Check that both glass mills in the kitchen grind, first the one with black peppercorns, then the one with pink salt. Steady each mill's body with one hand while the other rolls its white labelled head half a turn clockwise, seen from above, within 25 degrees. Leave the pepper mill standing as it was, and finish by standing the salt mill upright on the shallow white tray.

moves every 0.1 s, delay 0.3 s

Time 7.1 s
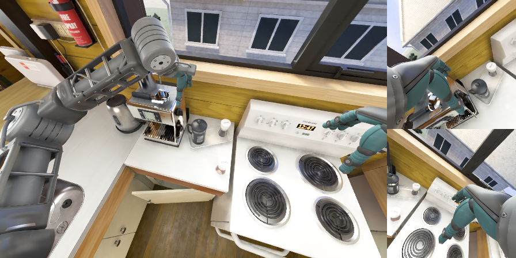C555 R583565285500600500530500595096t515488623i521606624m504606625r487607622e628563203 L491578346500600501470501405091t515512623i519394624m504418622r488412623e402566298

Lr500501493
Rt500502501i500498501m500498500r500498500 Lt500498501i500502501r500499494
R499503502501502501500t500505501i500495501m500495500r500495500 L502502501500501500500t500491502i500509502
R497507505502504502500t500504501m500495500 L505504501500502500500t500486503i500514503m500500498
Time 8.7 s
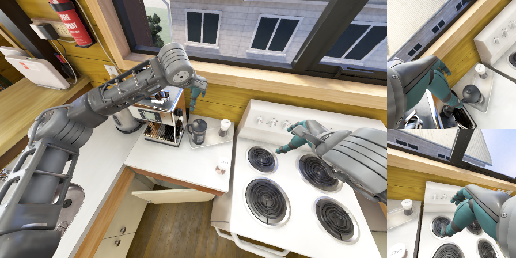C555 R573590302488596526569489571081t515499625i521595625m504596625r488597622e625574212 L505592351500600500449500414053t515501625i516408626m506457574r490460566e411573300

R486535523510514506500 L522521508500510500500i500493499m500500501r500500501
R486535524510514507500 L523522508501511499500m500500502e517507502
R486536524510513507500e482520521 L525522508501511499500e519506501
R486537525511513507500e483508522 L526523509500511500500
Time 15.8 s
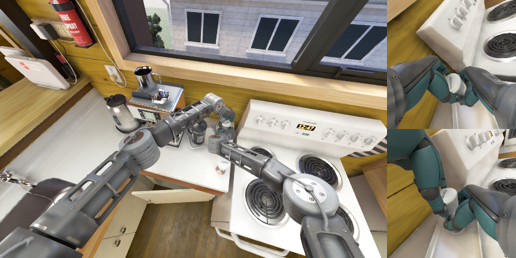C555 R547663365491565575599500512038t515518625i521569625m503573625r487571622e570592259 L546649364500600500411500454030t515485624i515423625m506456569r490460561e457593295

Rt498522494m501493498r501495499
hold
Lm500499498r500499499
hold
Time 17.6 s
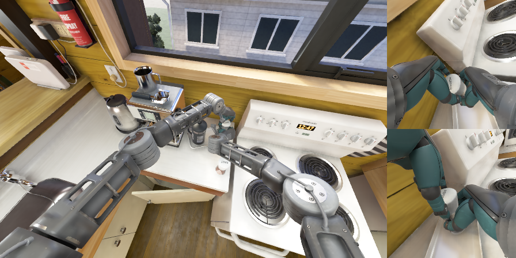C555 R547663365491565575599500512038t515518624i521568625m504573625r488571622e570592259 L546648364500600500411500454038t517490624i513418625m506455567r490458560e457593295

Lt495481497r500500501
Li504518496
Lt494481497i505519496m500500501
Lt494480497i506519496
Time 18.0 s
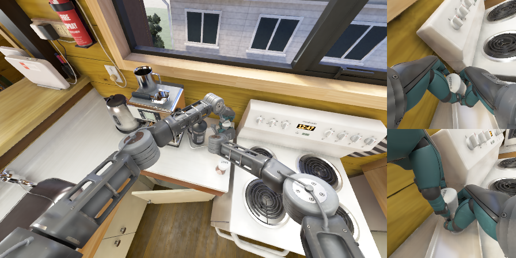C555 R547663365491565575599500512038t515518624i521568625m504573625r488571622e570592259 L546649364500600500411500454031t518486625i514424626m506455569r490458561e457593295

L500500500t494478497i506520495
Lt495477497i506520495
Lt496475498i504521495
Lt499475499i501521496
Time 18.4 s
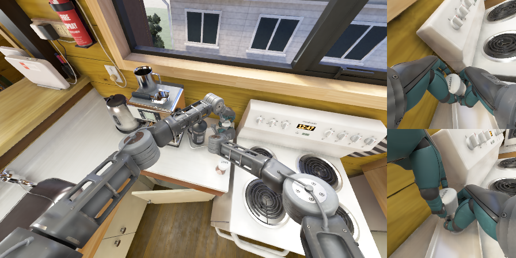C555 R547663365491565575599500512038t515518624i521568625m504573625r488571622e570592259 L546649364500600500411500454030t509485624i520424626m506456570r490458562e457593295

Lt502476499i498521496
Lt496498500i504502500
Rt500523496 Lt496503500i504499500
Lt497504500i502498500
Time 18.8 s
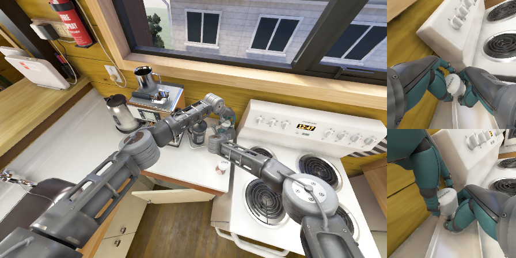C555 R547663365491565575599500512038t515518624i521568625m504573625r488571622e570592259 L546649364500600500411500454022t497479624i533429625m506455570r490458562e457593295

Lt504505500i497495500
Lt513507501i488492500
Lt521507501i480492500
Lt521506500i480495500
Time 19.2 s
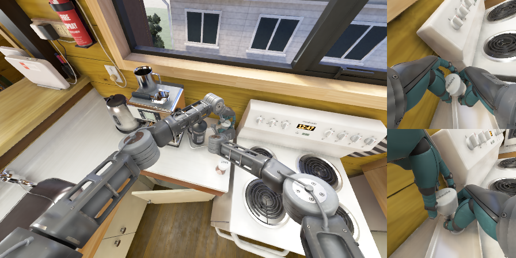C555 R547663365491565575599500512038t515518625i521569625m504573625r488571622e570592259 L546649364500600500411500454026t492482624i537428626m506455570r490458562e457593295

Lt513498499i488503499
Lt505488498i496513498
Lt501480497i501519497
Lt496481497i503519497
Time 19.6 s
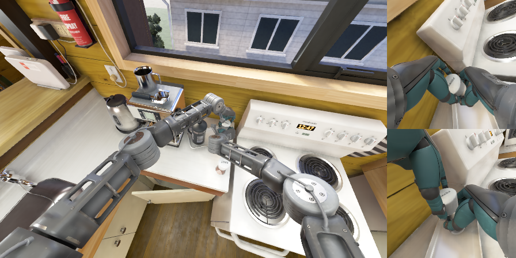C555 R547663365491565575599500512038t515518625i521568625m504573625r488571622e570592259 L546649364500600500411500454037t515489625i516419626m506455570r490458562e457593295

hold
Lt495481497i505518497
Lt495480497i506519496
Lt494479497i506519496
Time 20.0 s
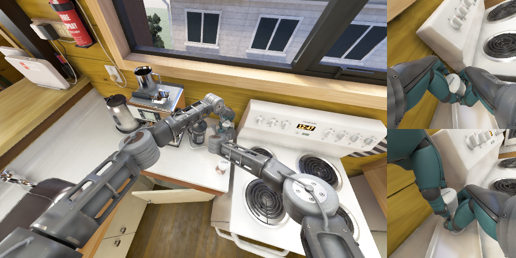C555 R547663365491565575599500512038t515518625i521568625m504573625r488571622e570592259 L546649364500600500411500454031t515486624i514424625m506455570r490458562e457593295

Lt495477498i506520496
Lt496476498i504521496
Lt498476498i503521495
Lt500476498i499521495
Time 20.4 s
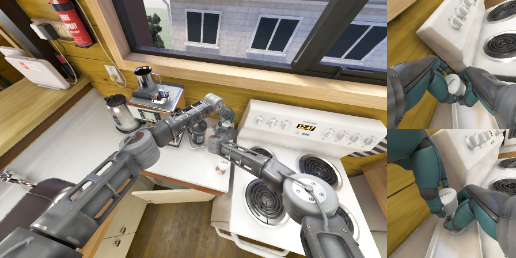C555 R547663365491565575599500512038t515518625i521569625m504573625r488571622e570592259 L546649364500600500411500454030t507485624i522425626m506455570r490458562e457593295

Lt495498501i505504500
Lt496502500i504501500
Lt497503500i504499500
Lt500503500i499497500
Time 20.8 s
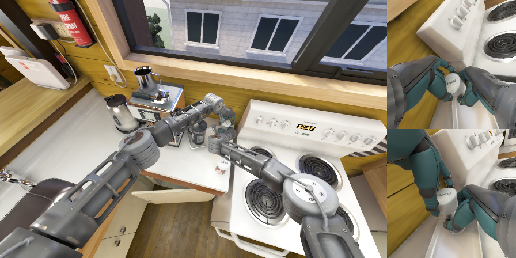C555 R547663365491565575599500511038t516518625i521569625m504573625r488571622e570592259 L546649364500600500411500454021t496477624i534428625m506455570r490458562e457593295

Lt509506501i491493500
Lt518508501i482492500
Lt523506500i479494500
Lt517501499i485499499
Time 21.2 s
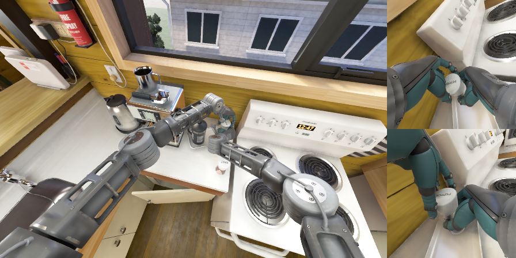C555 R547663365491565575599500512038t516518625i521569625m504573625r488571622e570592259 L546649364500600500411500454027t493483624i537426626m506455570r490458562e457593295

Lt508492499i493509499
Lt502483498i500517498
Lt500480497i502520497
Lt496481497i503519497
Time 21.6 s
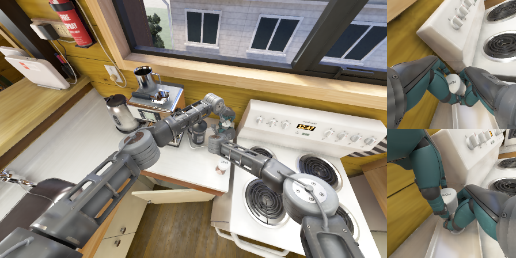C555 R547663365491565575599500512038t516518625i521569625m504573625r488571622e570592259 L546649364500600500411500454035t517488625i515420625m506455570r490458562e457593295

Lt495481497i504518497
Lt494481497i505519496
Lt494479497i506519496
Lt495478497i507520495
Rt498523495i500489497m500494499 Lt495476498i506521496
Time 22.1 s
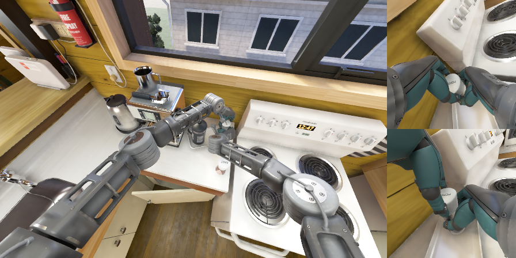C555 R547663365491565575599500512038t516518625i521569625m504573625r488571622e570592259 L546649364500600500411500454031t514486624i515423625m506455570r490458562e457593295

Lt497476498i504521496
Lt499476499i500521496
Lt502477499i497521496
Lt496498500i504502500
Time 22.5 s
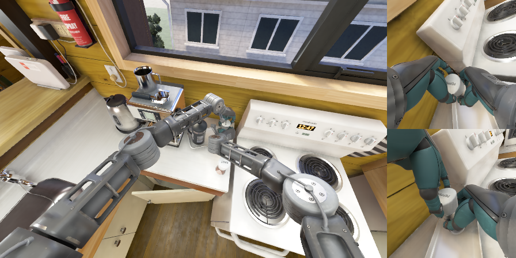C555 R547663365491565575599500512038t516518625i521569625m504573625r488571622e570592259 L546649364500600500411500454028t503483624i526426625m506455570r490458562e457593295

Lt496503500i504499500
R499501499 Lt498505500i502498500
Lt505505500i495494499
Lt515507501i486492500
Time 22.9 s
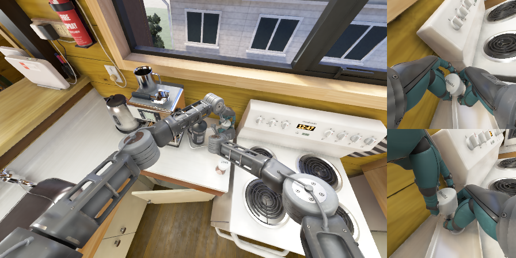C555 R547663365491565575599500511038t516518625i521569625m504573625r488571622e570592259 L546648364500600500411500454020t494477624i535429626m506455570r490458562e457593295

Lt522507500i479492500
Lt520504500i482497500
Lt512496499i490504499
Lt505486498i498514498
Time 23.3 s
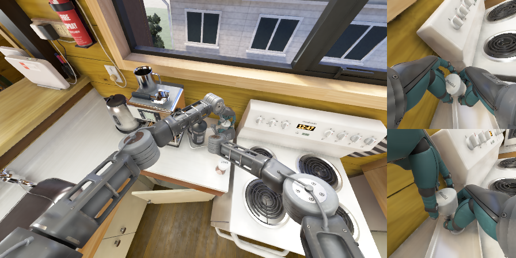C555 R547663365491565575599500512038t515518625i521568625m504573625r488571622e570592259 L546649364500600500411500454031t498485625i531423625m506455570r490458562e457593295

Lt501480497i502519497
Lt496481497i503519497
hold
Lt495481497i504518497
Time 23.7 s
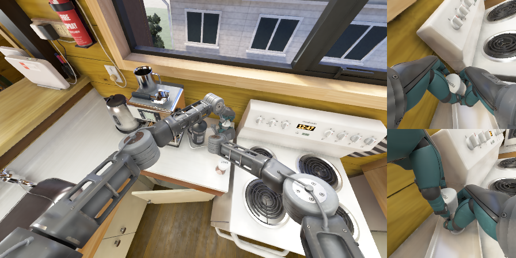C555 R547663365491565575599500512038t515518625i521568625m504573625r488571622e570592259 L546649364500600500411500454032t517487624i514423625m506455570r490458562e457593295

Lt495480497i505518496
Lt495479497i506519496
Lt495478498i506520496
Lt496477498i504520496
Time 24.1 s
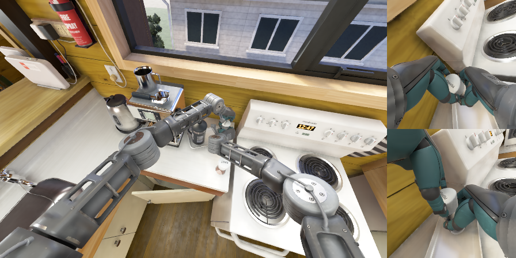C555 R547663365491565575599500512038t515518625i521568625m504573625r488571622e570592259 L546649364500600500411500454031t514486624i515424625m506455570r490458562e457593295

Lt498477498i502520496
Lt500477498i499520496
Lt497498500i504502500
Lt497502500i504499499
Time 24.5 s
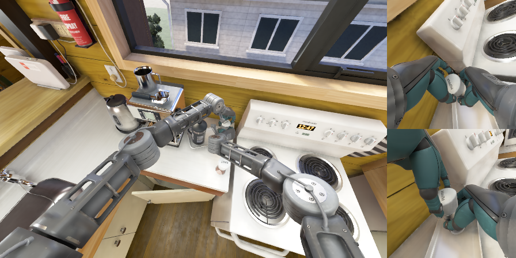C555 R547663365491565575599500512038t515518625i521568625m504573625r488571622e570592259 L546649364500600500411500454028t503483624i526426626m506455570r490458562e457593295

Lt497503500i503497499
Lt501504500i498496500
Lt509505500i490494500
Lt517506500i483494500
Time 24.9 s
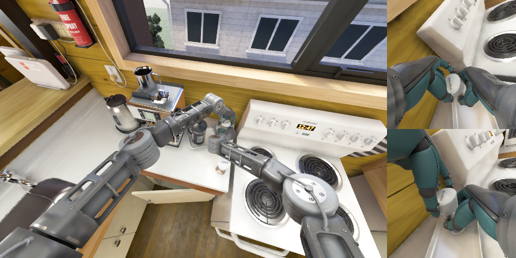C555 R547663365491565575599500512038t515518625i521569625m504573625r488571622e570592259 L546649364500600500411500454026t497482624i533427626m506455570r490458562e457593295

Lt519504500i482496500
Lt513499500i489501500
Lt506490499i496511499
Lt501482498i501519498
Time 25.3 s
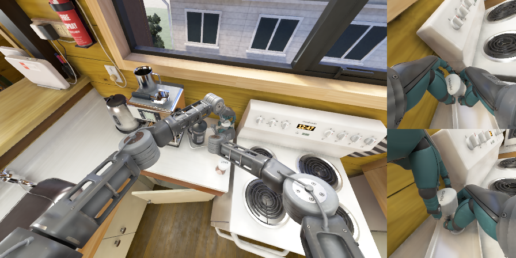C555 R547663365491565575599500512038t515518625i521568625m504573625r488571622e570592259 L546649364500600500411500454035t505488625i524420625m506455570r490458562e457593295

Lt501479497i503519497
Lt496481497
hold
Li503518497
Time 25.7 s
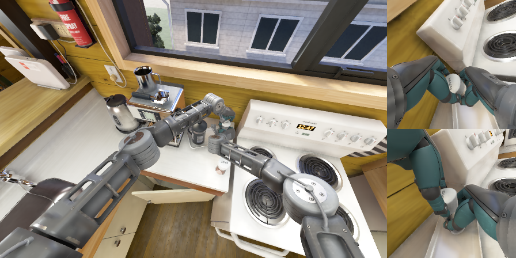C555 R547663365491565575599500512038t515518625i522568625m504573625r488571622e570592259 L546649364500600500411500454032t517486624i514424625m506455570r490458562e457593295

Lt497481497
Li504518496
Lt498481497
Lt498481497i503518496
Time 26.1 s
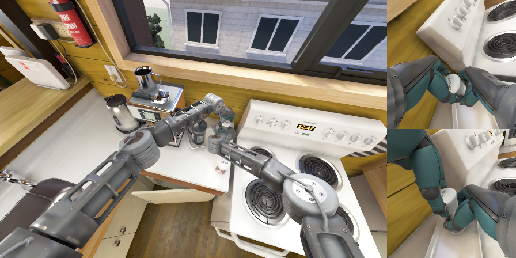C555 R547663365491565575599500512038t515518625i522568625m504573625r488571622e570592259 L546649364500600500411500454031t514486624i515424625m506455570r490458562e457593295

hold
hold
Lt503487499i500511498
Lt502498500i500501499
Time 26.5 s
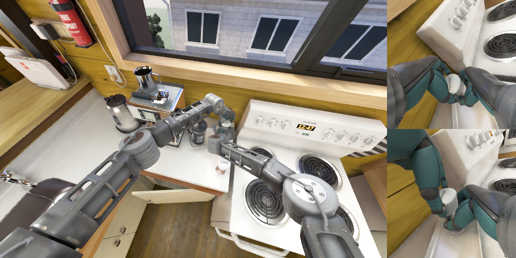C555 R547663365491565575599500512038t515518625i522568625m504573625r488571622e570592259 L546649364500600500411500454031t511486624i518424625m506455570r490458562e457593295

Lt501504500i500495500
Rt500523495i499489497 Lt501504500i500495500
Lt502503500i499496500
Lt503501500i498498500
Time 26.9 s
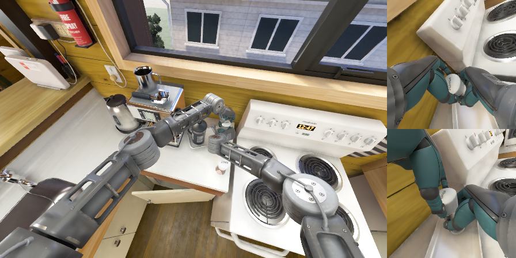C555 R547663365491565575599500512038t515518625i522568625m504573625r488571622e570592259 L546649364500600500411500454032t511486624i519424625m506455570r490458562e457593295

Lt503501500i497499500
Lt499500500i501500500
Lt500499500i499500500m500501503r500501502
Lt501499500i499499500m500501505r500501504
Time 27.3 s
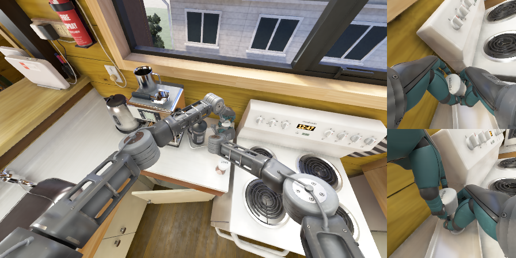C555 R547663365491565575599500512038t515518625i521568625m504573625r488571622e570592259 L546649364500600500411500454038t514490624i517418625m506455570r490458562e457593295

Li498499500
Rt500512498i499495498m500497499r501497499 Lt501512500i499487500
R500500499t501500500i500499500m500499500r500499500 L500499500
R500499498t500498500i500502500m500502500r500502500
Rt500496500i500504500m500504500r500504500 L500499500i500497500
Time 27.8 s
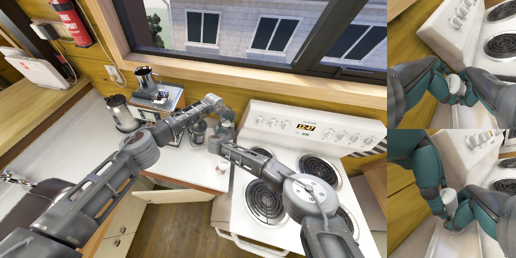C555 R547663365491565575599500512038t515518625i521568625m504573625r488571622e570592259 L546649364500600500411500454037t515489624i516418625m506457574r490459566e457593295

R500499499t499492500i500513500m500511500r500509500 L500499499
Rt499480499i500525500m500521500r500521500 L500498500
R501497497t500483499i500522500r500522500 L500497500
R501495493t500489499r500515499 L500494500
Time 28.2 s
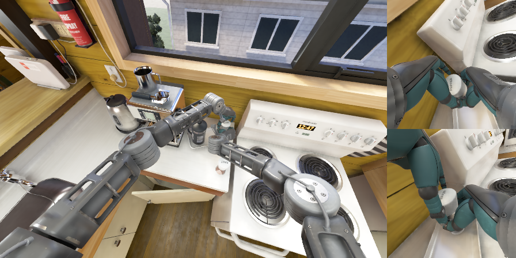C555 R547663364491566575599500512043t516515625i521571625m504575625r488573622e571592259 L546648364500600500411500454055t515501624i515405625m506457574r490459566e457592295

R501489485t500497500 L500487499
R502482475 L499478498
R501475466501501500500t500501500 L500473496
R500473460 L499472493
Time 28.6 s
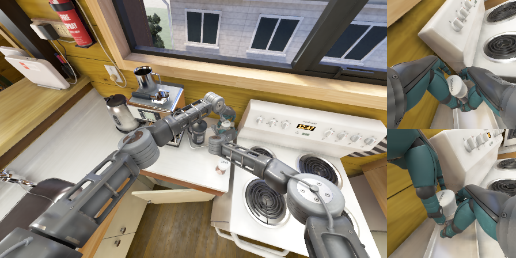C555 R547661362491565575599500512083t515497624i521595625m504595626r488596622e573591259 L546647364500600500411500454056t515501624i515405625m506457574r490459566e457592295

R497472457501501500500 L498476490
R496472457501501500500 L497480488
R494473456501501500500 L497484485500501500500e483495505
R493474455502502500500e513479494 L497488483e483495505
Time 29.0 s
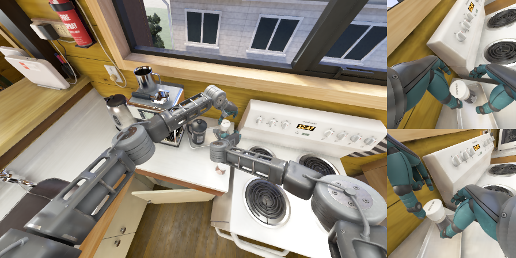C555 R547652349492565576599500511084t515497624i521596625m504596625r488597621e585583256 L546636362500600500411500454056t515501624i515405625m506457574r490459566e453589298

R491476455503502501500e506473498 L496493479499501500500
R490479454503502501500 L496497475
R489484452503503500500e488465506 L495502469
R487490451504503500500e475460512 L493506461500501500500
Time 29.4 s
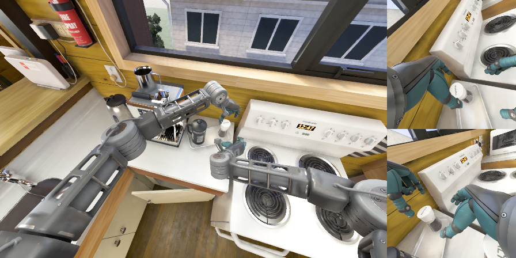C555 R545640330493563578600500509084t515498624i521596625m504596625r488597621e594575252 L545629356500600501411501455056t515501624i515405625m506457574r490459566e445587300

R487501456505503500500e470473514 L491509457500502500500
R488516462505503500500e474501514 L492513452
R491528471506503500500e476522514 L492512450499501500500
R495541479506502500500e480535512 L491508451
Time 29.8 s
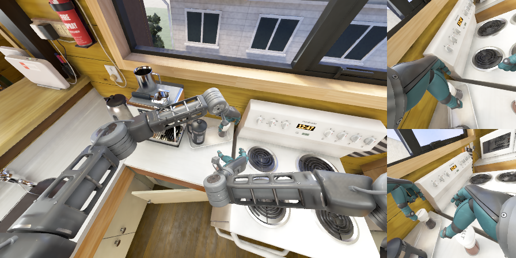C555 R540632309495558581600500506084t515498624i521596625m504596625r488597621e590561254 L543629343500600501410501455056t515501624i515405625m506457574r490459566e436589301

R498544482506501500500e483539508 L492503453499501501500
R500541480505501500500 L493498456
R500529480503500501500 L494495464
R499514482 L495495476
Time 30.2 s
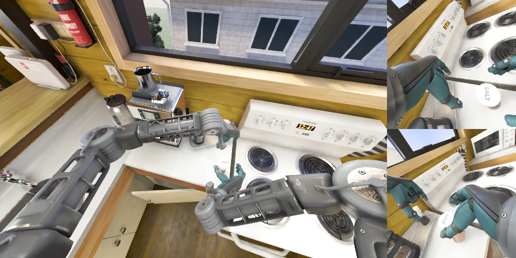C555 R536643296498551586600500502084t515498624i521596625m504596625r488597621e580567259 L539633322501600500410501457056t515501624i515405625m506457574r490459566e426593299

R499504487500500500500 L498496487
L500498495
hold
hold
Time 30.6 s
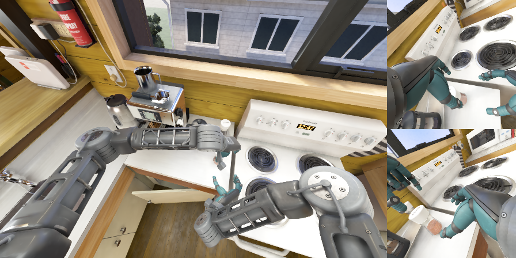C555 R536656288498546589600501502084t515498624i521596625m504596625r488597621e576579260 L536632307500600500410500457056t515501624i515405625m506457574r490459566e423594299

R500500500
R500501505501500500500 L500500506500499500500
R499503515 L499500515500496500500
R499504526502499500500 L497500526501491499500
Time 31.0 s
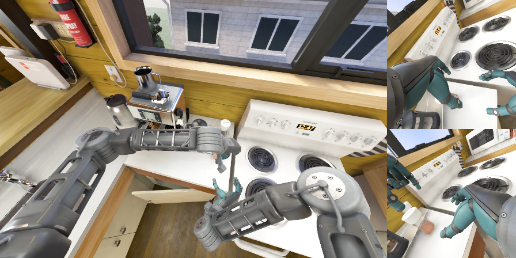C555 R536656287498546589600500502084t515498624i521596625m504596625r488597621e575580260 L536632305500600500410500457056t515501624i515405625m506457574r490459566e423594299

R499505535502498500500 L496500536501488499500
R499505535502498500500 L495500536500489500500
R499503528 L496500529500492500500
R499502517501500500500 L498500518500496500500
